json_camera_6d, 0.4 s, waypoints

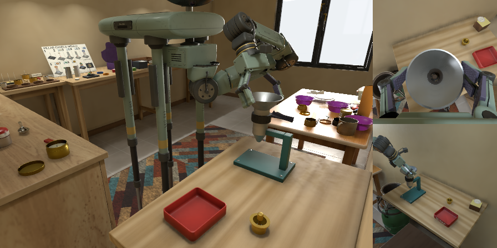R 228 -67 682, 28 94 -19, -90 19 -40, 107. Camera 417, -2 -93 -38
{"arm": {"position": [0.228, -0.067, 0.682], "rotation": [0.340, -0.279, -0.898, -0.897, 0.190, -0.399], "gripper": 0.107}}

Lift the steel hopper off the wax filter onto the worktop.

{"arm": {"position": [0.226, -0.090, 0.671], "rotation": [0.341, -0.278, -0.898, -0.898, 0.187, -0.399], "gripper": 0.098}}
